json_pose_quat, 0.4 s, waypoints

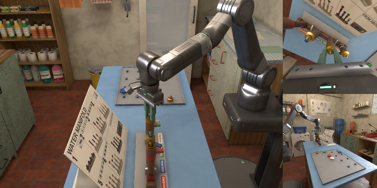R 592 288 208, 0 0 -100, 58 -81 0, 23. Base. Camera 602 1077 791, 2 -85 -52, -100 -1 -3
{"arm": {"position": [0.592, 0.288, 0.208], "rotation": [0.002, -0.952, -0.307, 0.000], "gripper": 0.023}, "base": [0.000, 0.000, 0.000]}

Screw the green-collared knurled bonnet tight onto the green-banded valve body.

{"arm": {"position": [0.593, 0.287, 0.199], "rotation": [-0.002, -0.995, 0.104, 0.001]}, "base": [0.000, 0.000, -0.001]}
